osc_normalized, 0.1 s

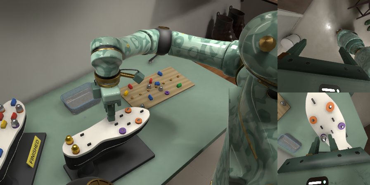R 483 -96 189, 0 1 -100, -49 87 1, 30. L 202 580 300, 0 0 -100, 0 -100 0, 110. Base. Camera 273 466 787, 16 -74 -66, -97 -23 2

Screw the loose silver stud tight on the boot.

[0.000, 0.000, 0.000, 0.000, 0.000, 0.000, 0.46, 0.000, 0.000, 0.000, 0.000, 0.000, 0.000, -1.00, 0.000, 0.000, 0.000]
